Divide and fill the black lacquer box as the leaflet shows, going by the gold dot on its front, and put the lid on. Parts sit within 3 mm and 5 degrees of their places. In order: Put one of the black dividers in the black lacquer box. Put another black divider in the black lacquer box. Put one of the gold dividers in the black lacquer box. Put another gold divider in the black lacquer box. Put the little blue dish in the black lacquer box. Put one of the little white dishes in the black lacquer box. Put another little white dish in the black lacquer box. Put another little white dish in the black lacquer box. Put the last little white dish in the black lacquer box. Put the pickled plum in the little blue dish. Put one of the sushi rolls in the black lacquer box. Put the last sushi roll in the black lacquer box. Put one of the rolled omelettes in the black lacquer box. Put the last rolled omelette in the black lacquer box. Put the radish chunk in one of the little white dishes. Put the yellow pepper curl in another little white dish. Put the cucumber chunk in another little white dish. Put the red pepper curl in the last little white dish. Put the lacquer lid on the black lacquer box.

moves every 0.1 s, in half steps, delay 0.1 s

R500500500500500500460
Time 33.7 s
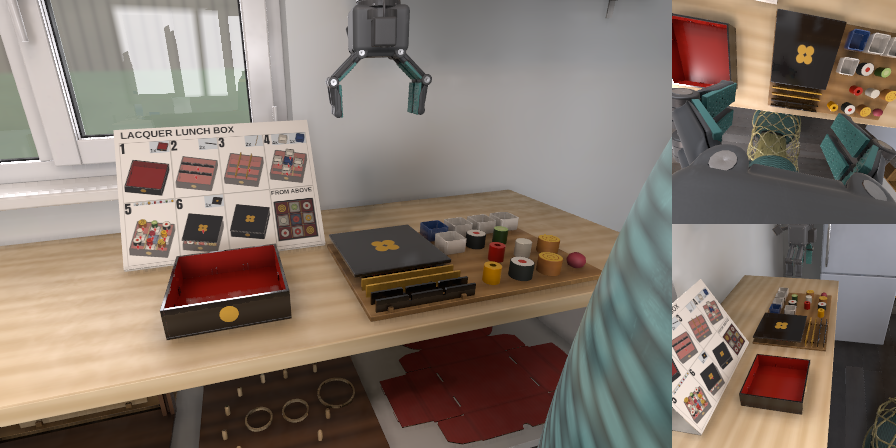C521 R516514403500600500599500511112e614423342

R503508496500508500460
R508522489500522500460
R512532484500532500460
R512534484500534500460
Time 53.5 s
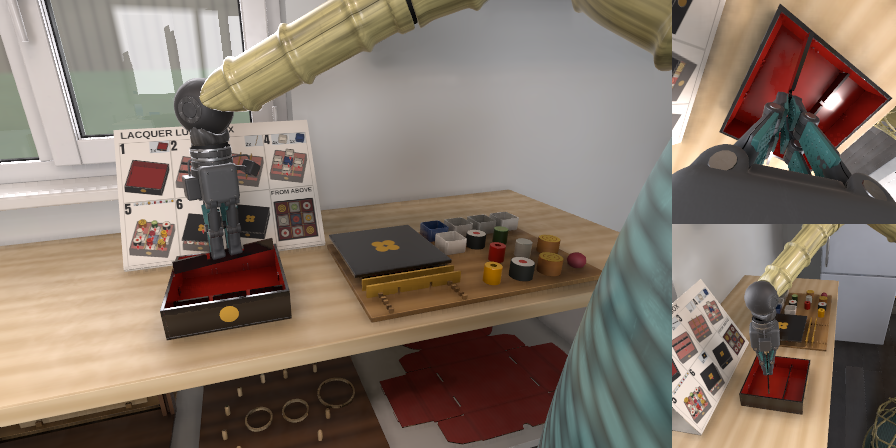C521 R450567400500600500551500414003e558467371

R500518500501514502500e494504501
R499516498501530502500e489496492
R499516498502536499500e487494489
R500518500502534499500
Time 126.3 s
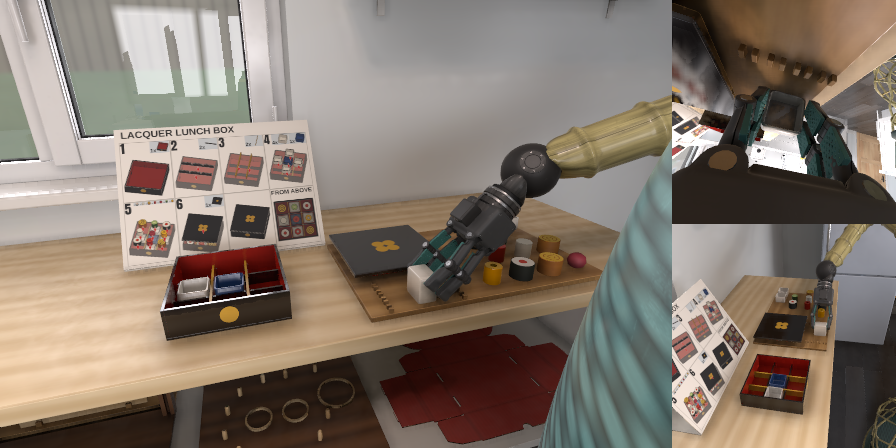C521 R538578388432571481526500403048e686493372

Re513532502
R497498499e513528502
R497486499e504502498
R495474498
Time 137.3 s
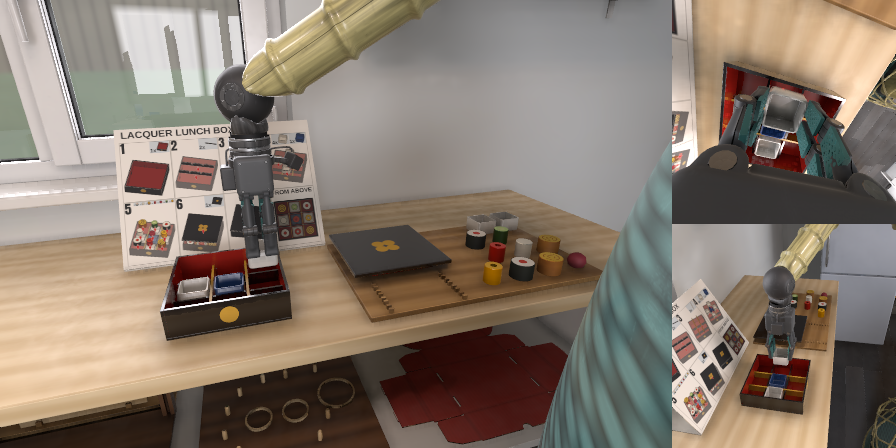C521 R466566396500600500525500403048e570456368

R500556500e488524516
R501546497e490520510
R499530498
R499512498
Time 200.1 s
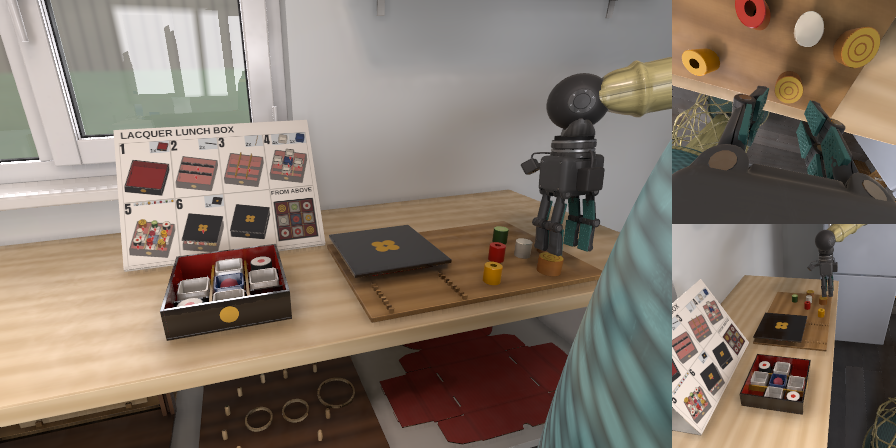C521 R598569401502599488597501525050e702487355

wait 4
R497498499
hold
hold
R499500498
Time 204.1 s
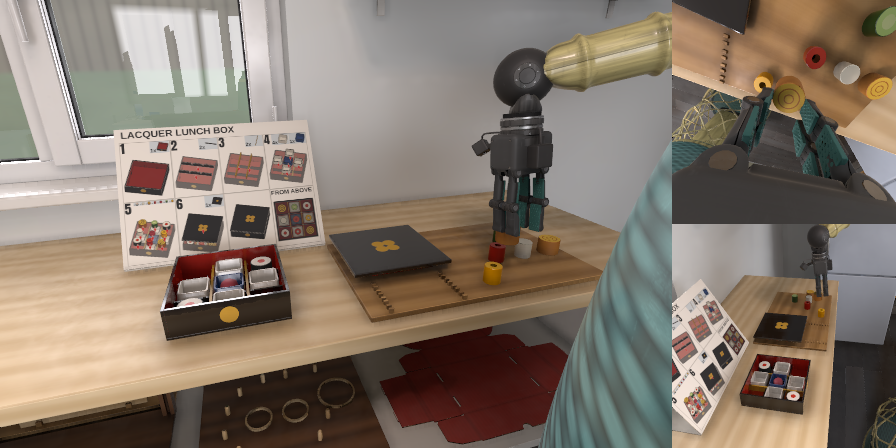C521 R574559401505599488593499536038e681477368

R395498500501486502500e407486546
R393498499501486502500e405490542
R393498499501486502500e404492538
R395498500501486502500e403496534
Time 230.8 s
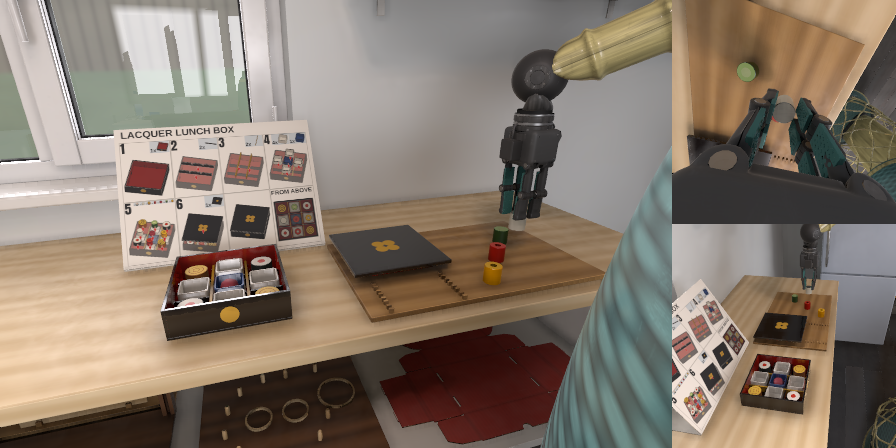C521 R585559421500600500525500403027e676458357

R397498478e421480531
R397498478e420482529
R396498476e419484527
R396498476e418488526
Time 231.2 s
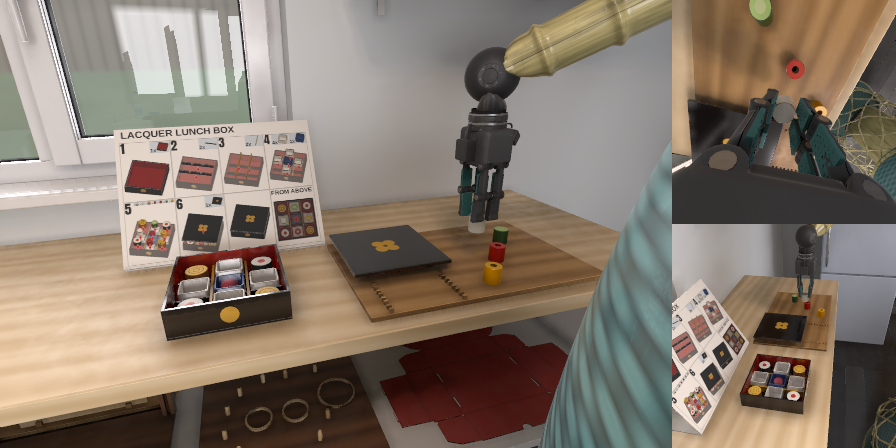C521 R563558416501600500525499403027e659453364

R397500478e417490522
R397500478e416492520
R397498478e415494519
R397498478e414496517
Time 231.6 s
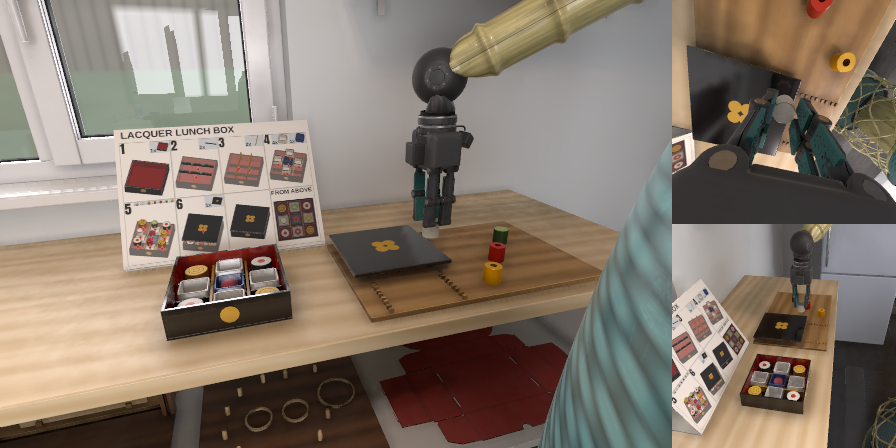C521 R539558411500600500525499403027e640450369

R397498478e414498512
R397498478e413500511
R399498477e413504508
R399500477e412506506
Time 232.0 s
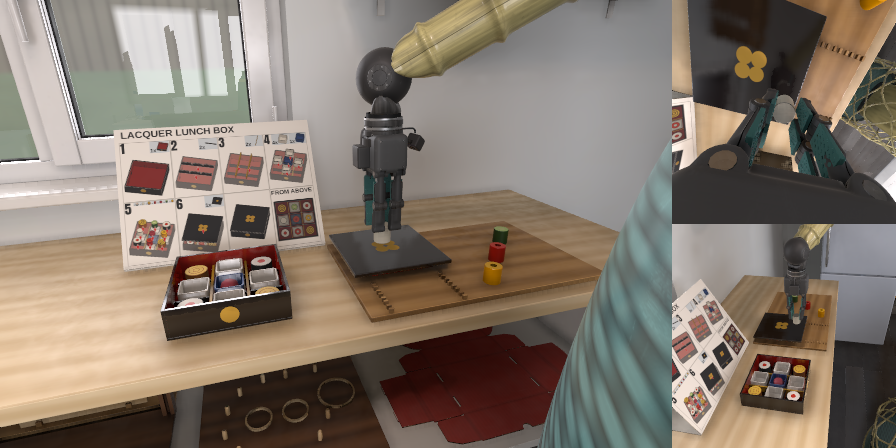C521 R516558406500600499525499403027e619449372

R397500478e411508503
R397498478e411510500
R399498477e413512499
R399498477e412514497
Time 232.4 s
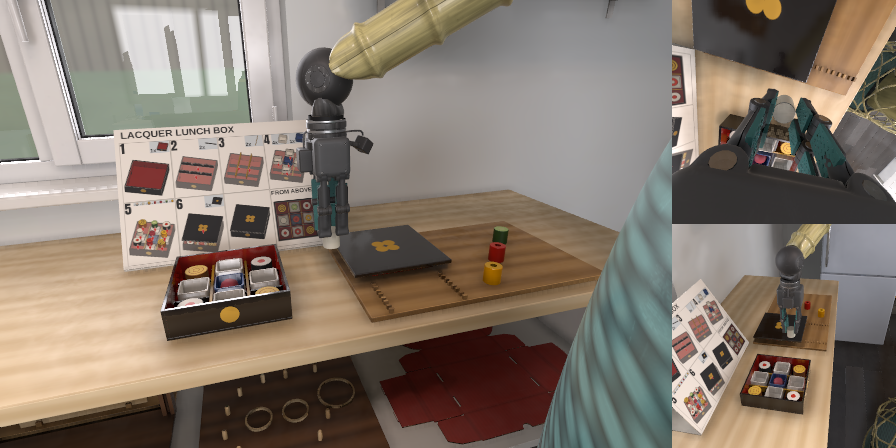C521 R491558400501600499525499403027e594452373

R397498478e412518493
R397500478e411522491
R397500478e412524488
R398500480e413526486
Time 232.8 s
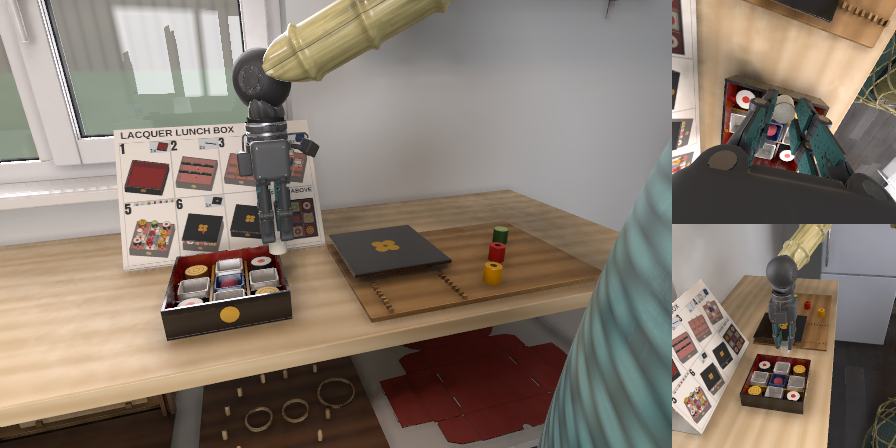C521 R468557396500600499525499403027e574457371

R399502477e412530484
R402504478e414530480
R414510480503498501500e424532482
R431514485e444542496
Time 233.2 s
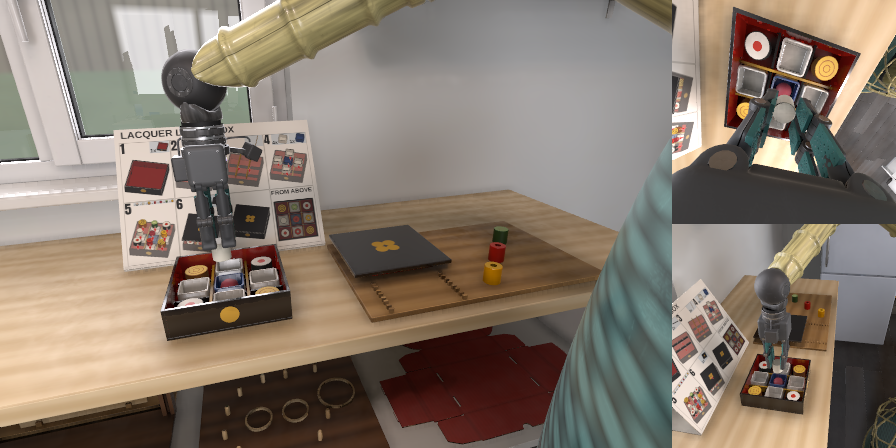C521 R446558391501600499525499403027e555464367

R457516491e471540509
R480516497e490530515
R496508500
hold
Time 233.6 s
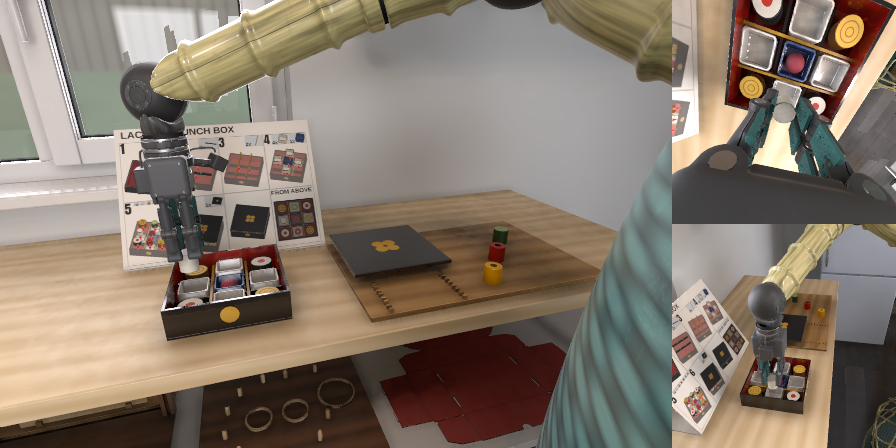C521 R437562389500600500526500403027e551470369

hold
hold
hold
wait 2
R499518498
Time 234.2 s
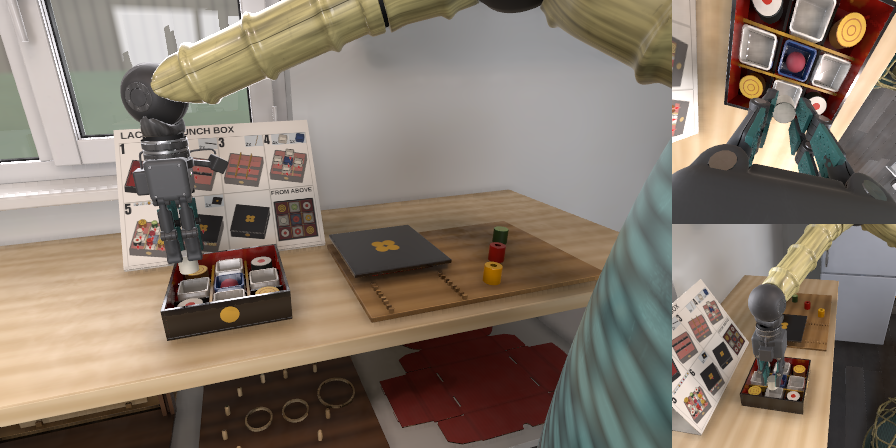C521 R437562389500600500526500403027e551470369

R500540496
R501552497e494522510
R502550499e495524512
R502540499
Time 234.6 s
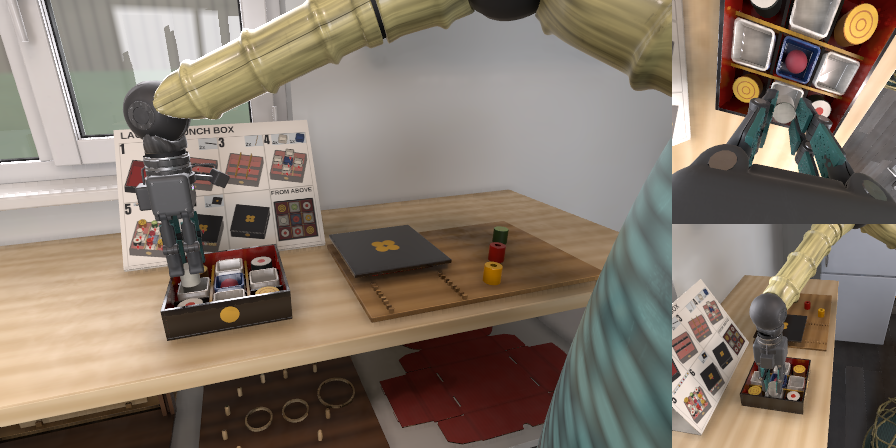C521 R437570389500600500526500403027e549474370

R501526497
R499512498
R500504500500500500510
R501500502500500500507
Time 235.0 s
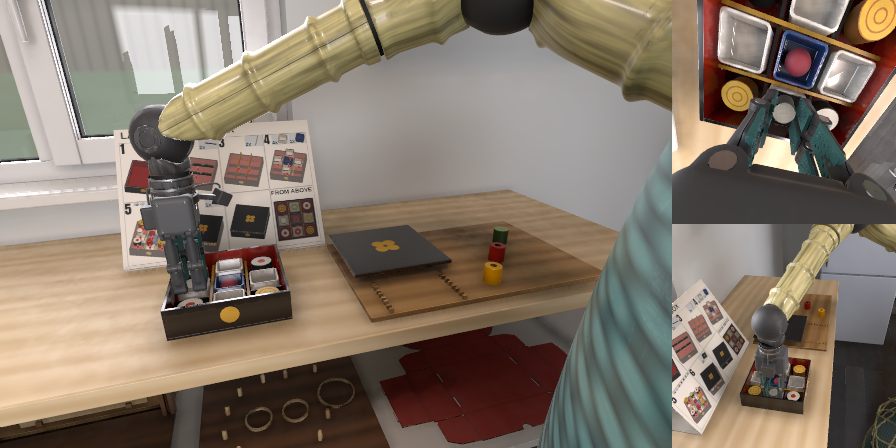C521 R437575388500600500526500403027e549476371

hold
hold
hold
hold
R499480498
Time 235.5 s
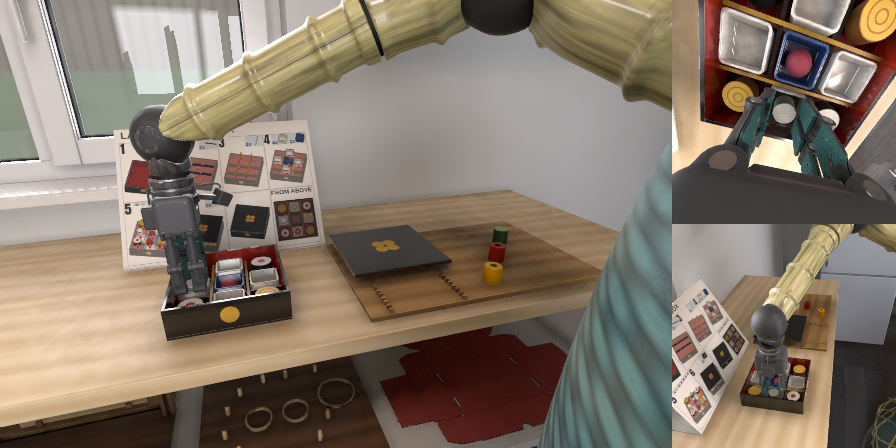C521 R437575389500600500526500403034e549476371

R502458499
R507448501e515480499
R513454500
R523470501
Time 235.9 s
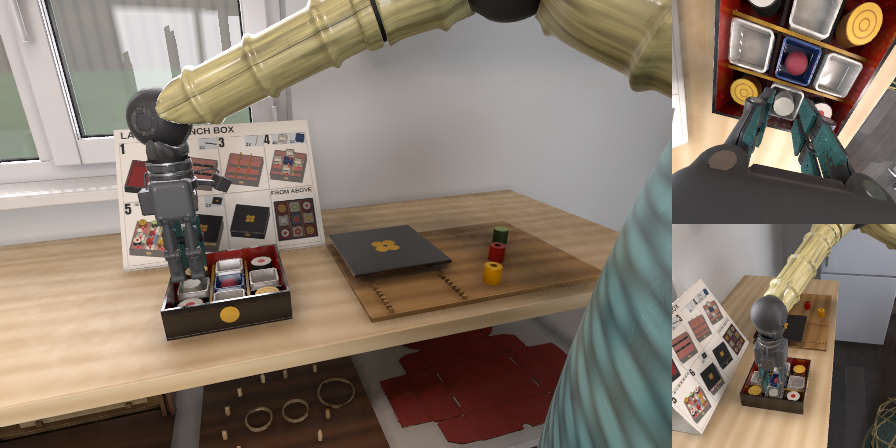C521 R438567389500600500526500403034e552471370

R536480503500502500506
R561490504e555474514
R583496507e575472521
R598500509e586468520
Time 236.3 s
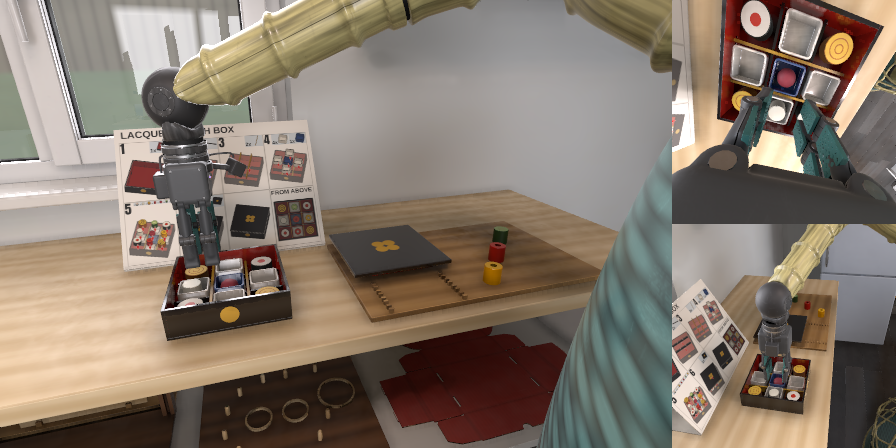C521 R447563389500600501525501403040e559466371

R602498509e588468516
R604498508e591470513
R604500508e589474509
R604500508e590476506
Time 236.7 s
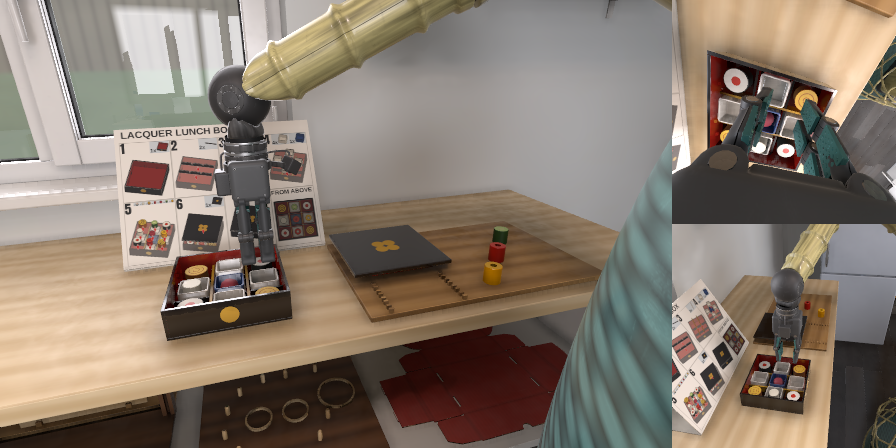C521 R472563391499600501525501403040e584457375

R602500509e589480505
R602498509e590482502
R602498509e590484499
R602500509e591486496
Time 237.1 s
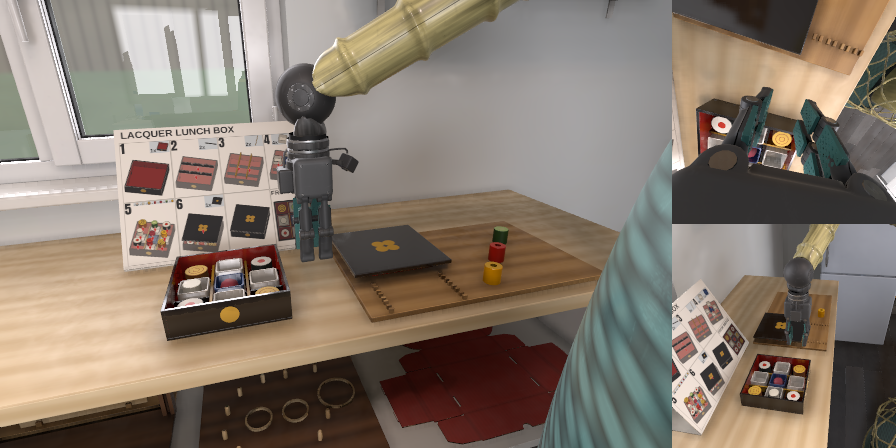C521 R492563393499600501525501403040e600454375

R601500507e591488492
R604498508e592492489
R604498508e594494488
R604500508e592496485
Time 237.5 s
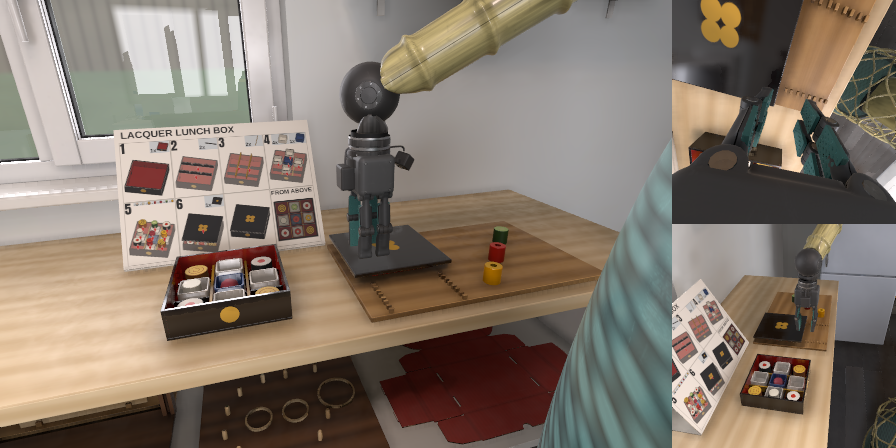C521 R515563394499600501525501403040e621451373

R602500509e593500482
R602500509e593504479
R602500509e591506476
R602502509499500498500e592508473
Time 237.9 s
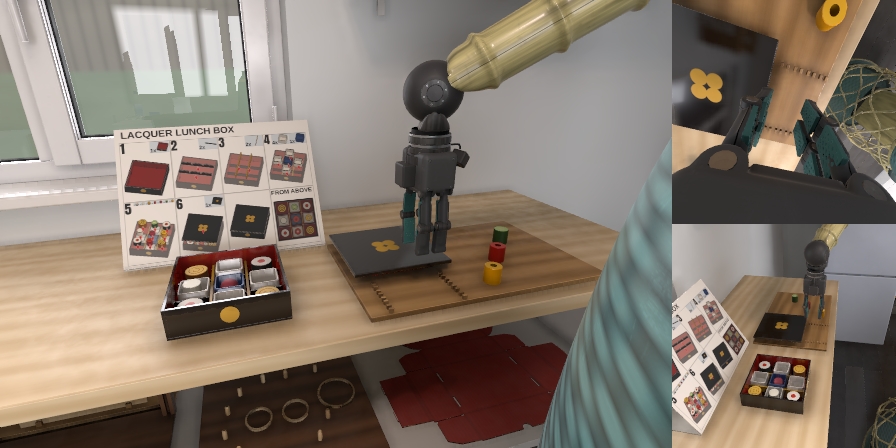C521 R538563396499600501525501403040e642451369

R600504508e590512472
R592512507e579516473
R579516507e566518478
R551520507
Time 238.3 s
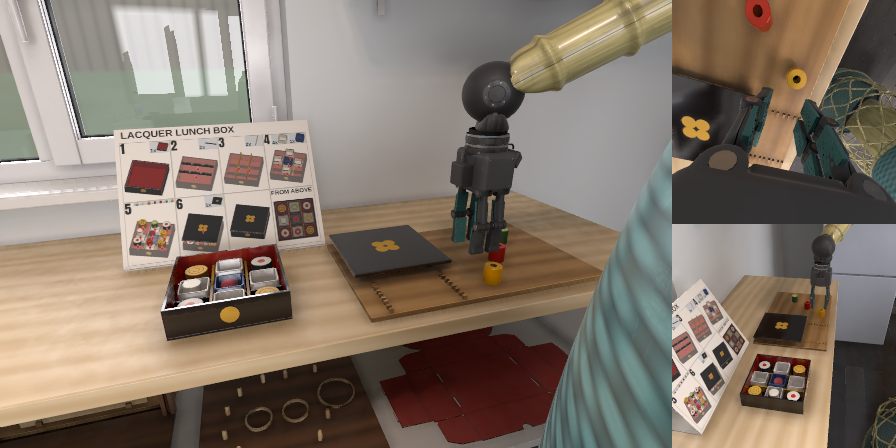C521 R562565397499600500525500403040e666455362

R527520504
R509512500
R502504499
R500500500
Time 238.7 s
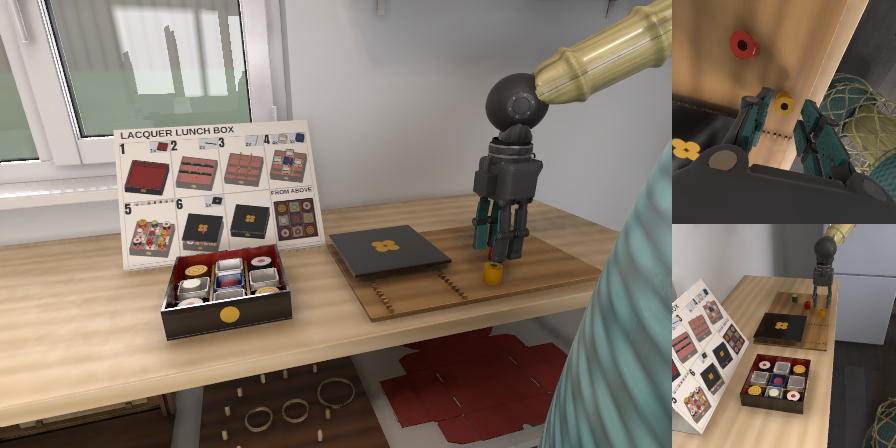C521 R568569398500600500525500403040e669456361

hold
hold
hold
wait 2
R497516499
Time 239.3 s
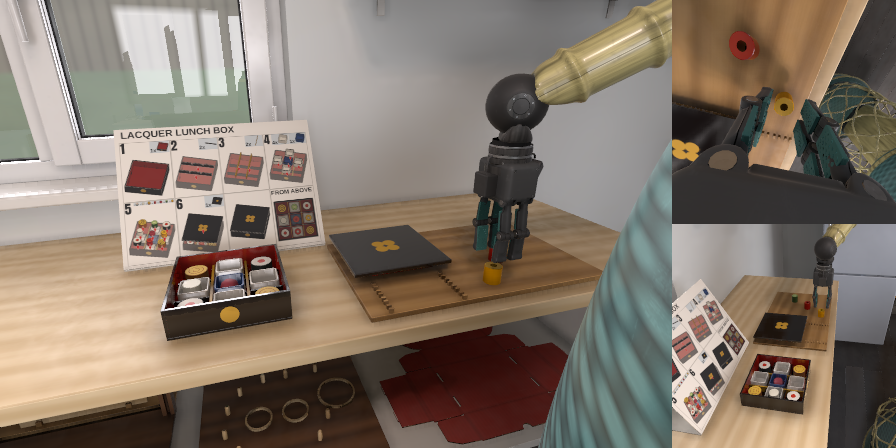C521 R568569398500600500525500403040e668456361

R496530497
R496532497e494514514
R498524496
R501512497
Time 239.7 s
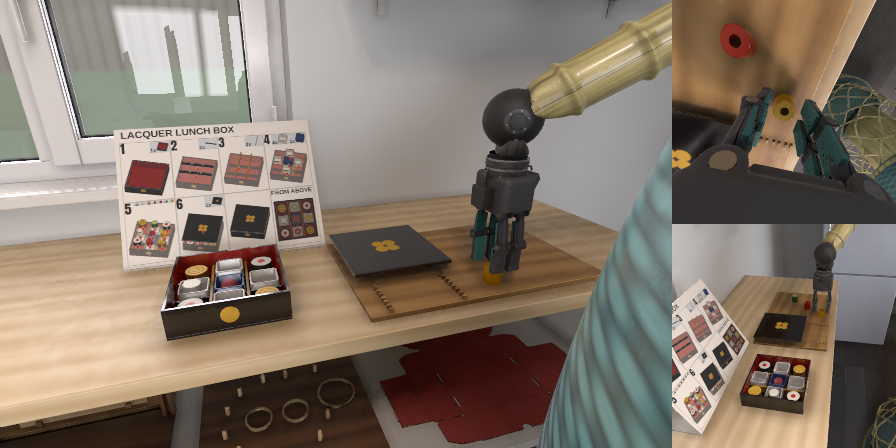C521 R568575398500600500525500403040e667458364

hold
hold
R498500501500500500483
hold
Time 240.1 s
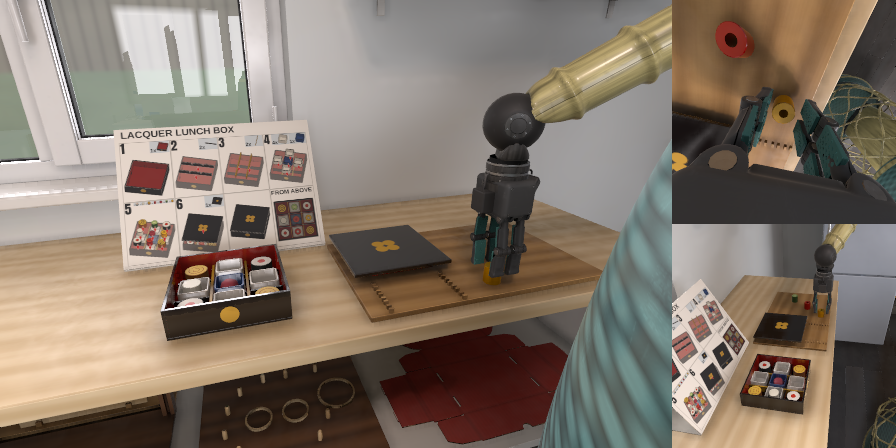C521 R568575398500600500525500403039e667458364

hold
R499500498
hold
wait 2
R500478500
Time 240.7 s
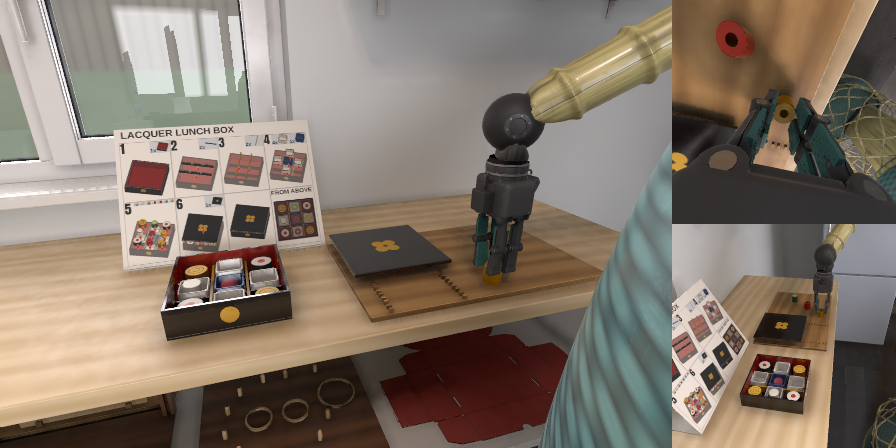C521 R567575398500600500525500403025e666458364

R500456500
R495436498e513482477
R484428500e506482481
R462446502e476480497
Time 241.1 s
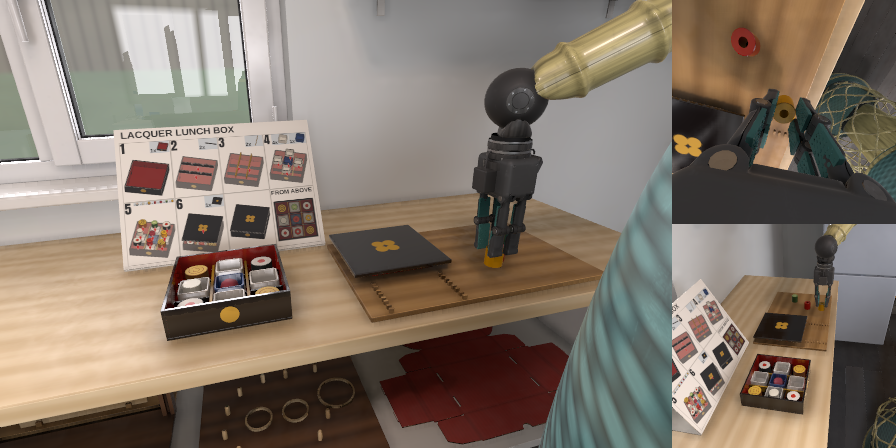C521 R567565397500600500525500403025e668455361

R435470501e444480514
R410490498e419484527
R400496499e409486533
R399498498e406490532
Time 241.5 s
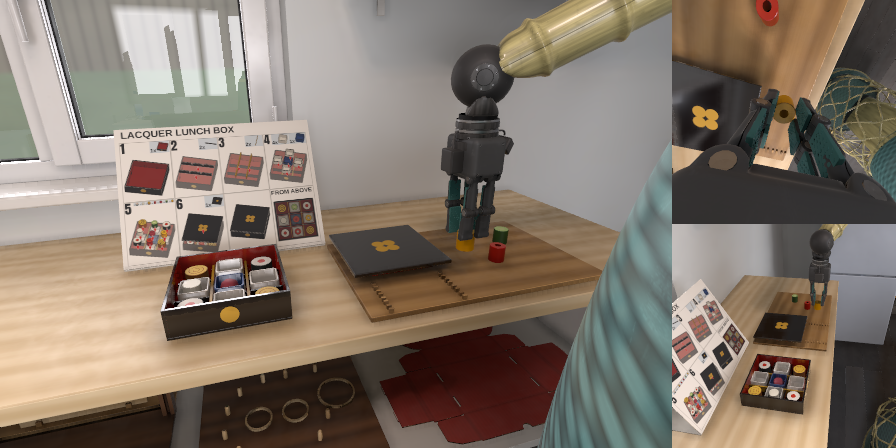C521 R551559397500600500525500403025e657451363

R399500498e406494528
R397500499e407498525
R397498499e408502522
R396498497e408504520
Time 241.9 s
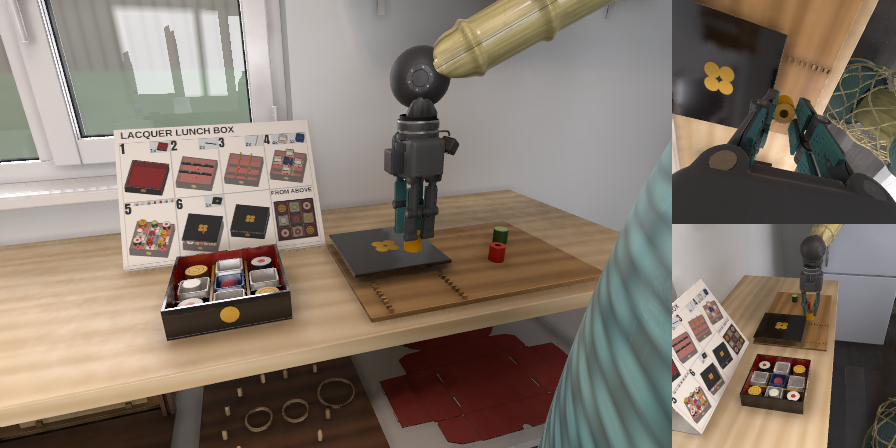C521 R528558397501600500525500403025e636449369

R397498499e409506517
R397498499e407508513
R397500499e410510510
R397500499e409514508
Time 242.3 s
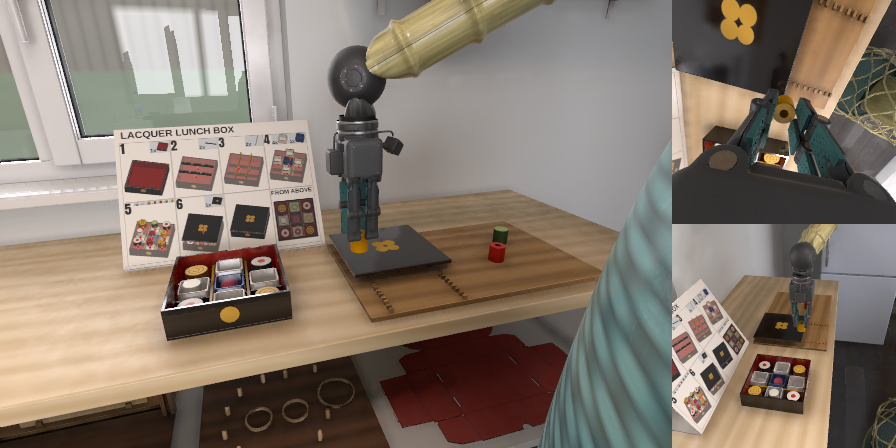C521 R505558397501600500525500403025e615451373

R399500498e411516507
R399500498e411520503
R400502499e411522500
R404508499e416526500
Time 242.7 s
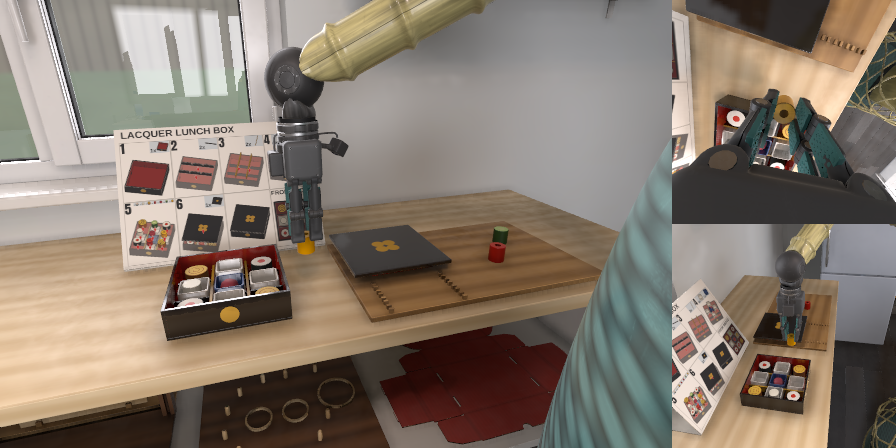C521 R480558396501600500525499403025e589456375

R416512500e425526500
R444516498
R470518500
R489510501
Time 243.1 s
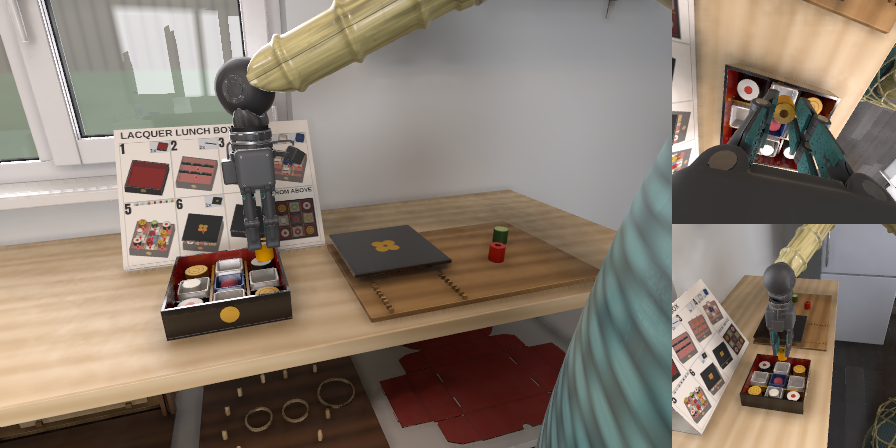C521 R467561396501600500525500403025e576461375

hold
hold
hold
hold
hold
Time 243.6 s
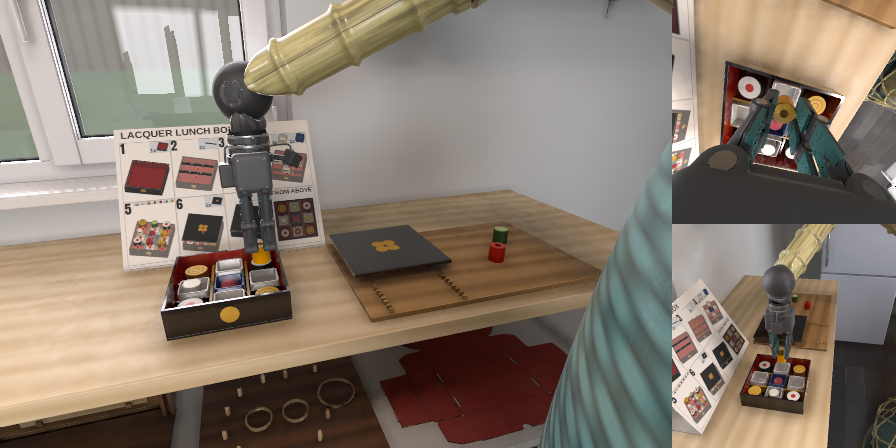C521 R466562396500600500525500403025e576461375

R500500500
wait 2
R500520500
R500540500e492520511
R500550500
R500550500
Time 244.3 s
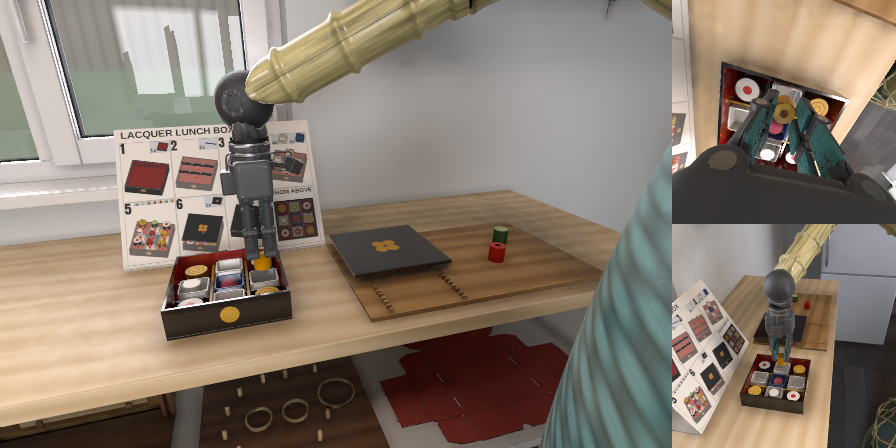C521 R466566396500600500525500403025e575463376

R499538498
R499526498
R502512499e502510508
R502504499500498500509e504508507
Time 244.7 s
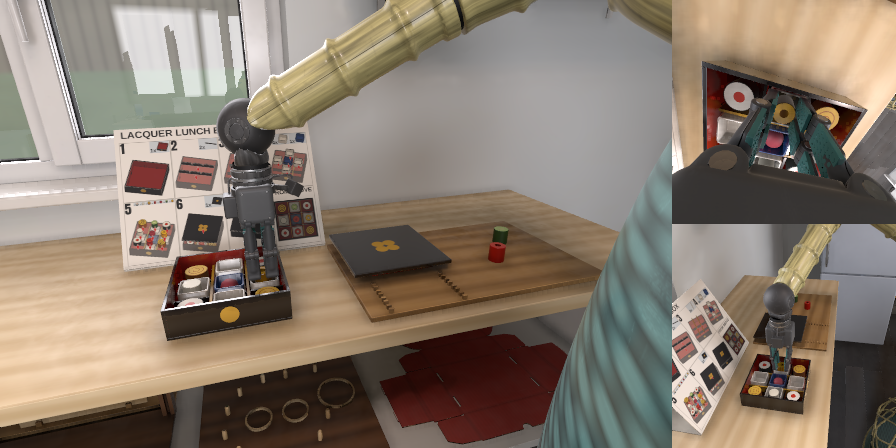C521 R466575396500600500525500403025e573466377

hold
R500500500
hold
hold
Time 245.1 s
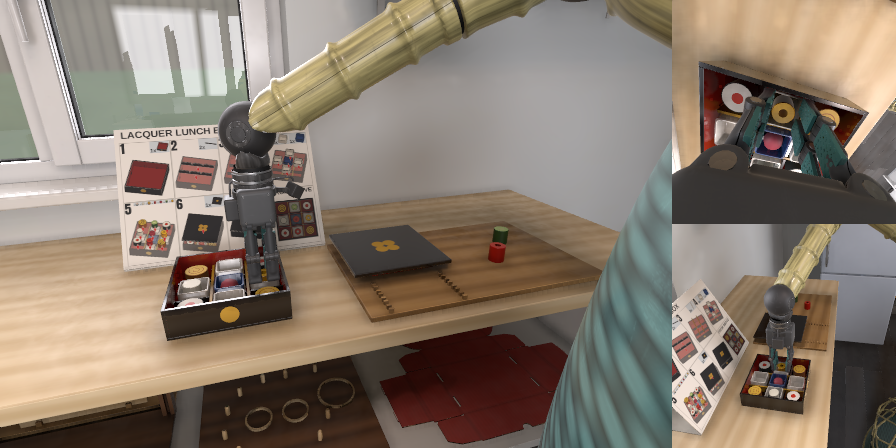C521 R466575396500600500526500403034e573467378

hold
R500478500
R503454501
R511444503500498500500e524478494
R525450509500492500506e538484502
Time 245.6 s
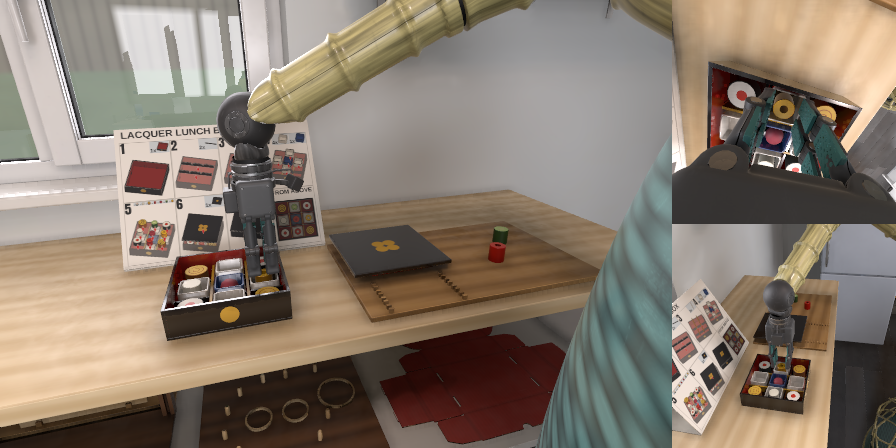C521 R466570397500600500526500403034e574464376

R554470521500480500500e559488512
R579488528500470500500e578496519
R592496532498466501500e592504523
R598500534497464499500e596508523
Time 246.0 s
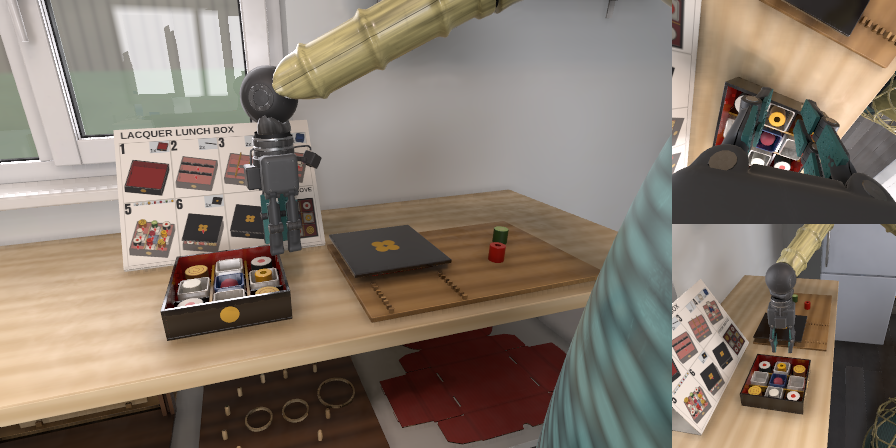C521 R478563400500600500539501408040e587461378

R598500534499464498500e596510519
R598500534500464500500e597514516
R599498536499464498500e597516511
R600500535499464498500e595516508
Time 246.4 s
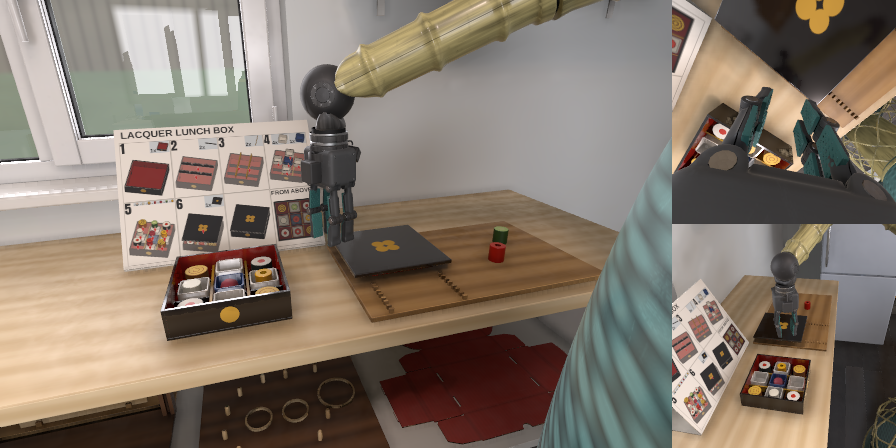C521 R502563409499600500566500425040e615464383

R598502534499464498500e595518503
R598500534500464500500e593520500
R598500534500462500500e592522498
R599498536501464497500e590522495
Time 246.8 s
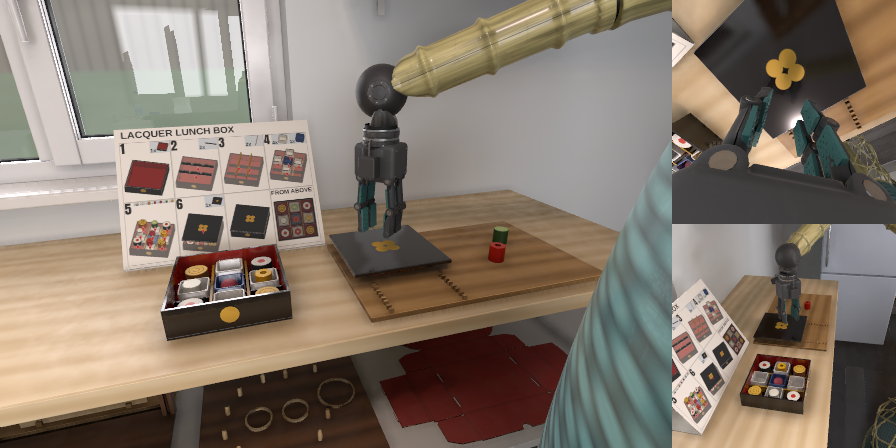C521 R525563417499600500584501446040e637469383

R599500536501464497500e587524489
R596500535499464498500e585526486
R598500534499464498500e585526484
R599500536500464500500e583526481
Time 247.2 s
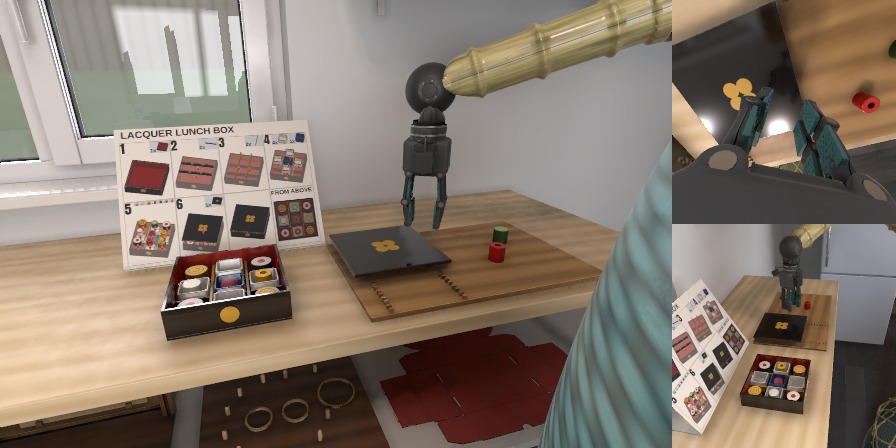C521 R544563424500600500595500469040e652473381

R598500534500468500500e579526478
R598500534499472498500e574526476
R599504536501472497500e570524474
R598508534502470499500e565528474
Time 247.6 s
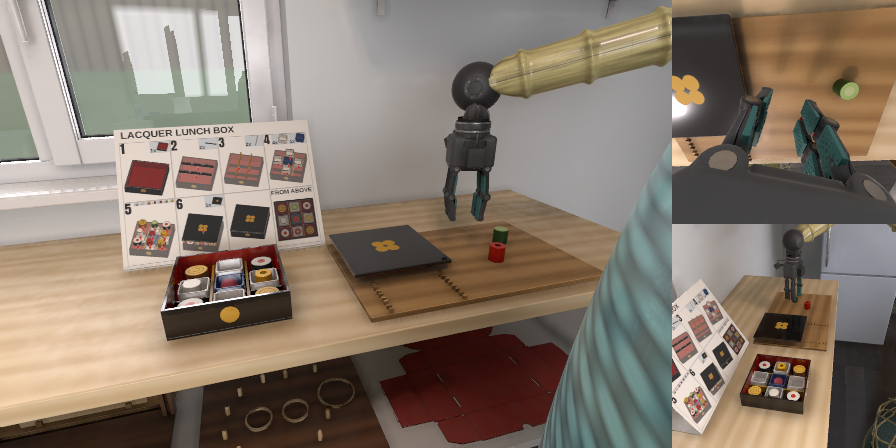C521 R566563431500600500600500494040e670480376

R586512529500466500500e557530479
R568516525499466498500e543530486
R541520517501476497500e524520494
R517520507502488499500
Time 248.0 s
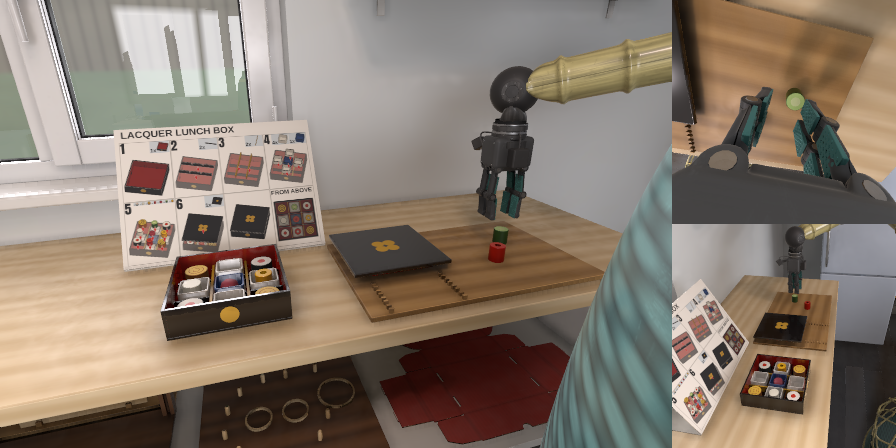C521 R586566438500600500598500519040e683486371

R505510502
R500502500500498500500
hold
hold
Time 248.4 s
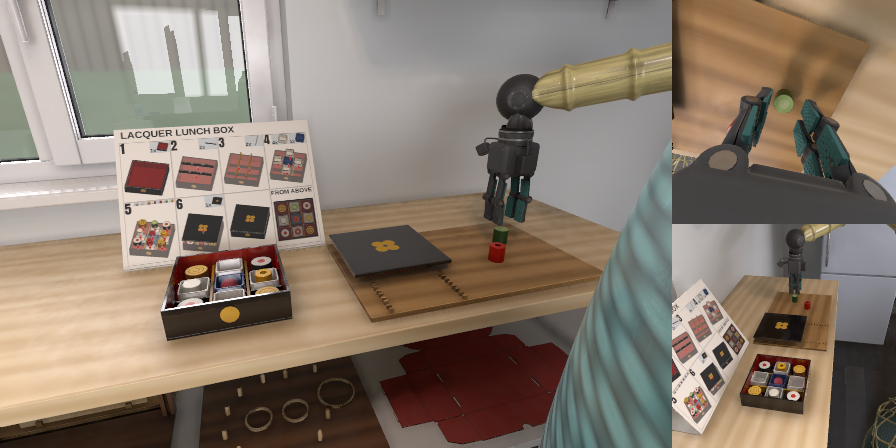C521 R588569439500600500597500525040e685488371

hold
R500498500
R500498500
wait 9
R496514502
R497530504
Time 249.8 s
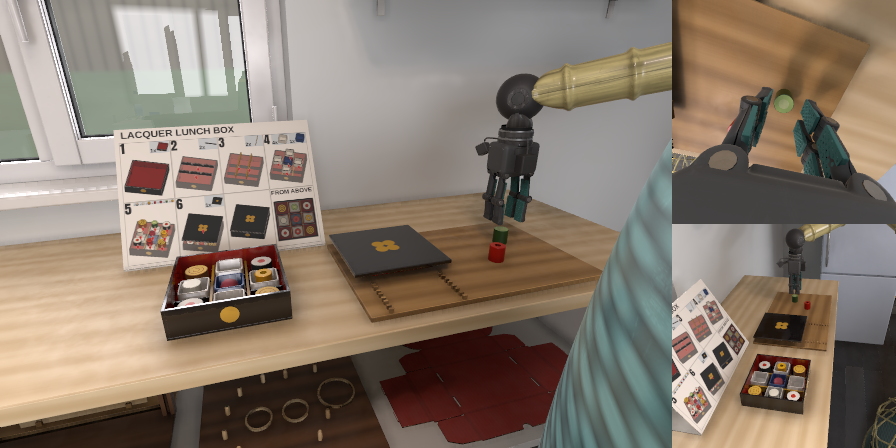C521 R588569439500600500597500525040e685488371

R499532503
R500526500
R499514498
hold
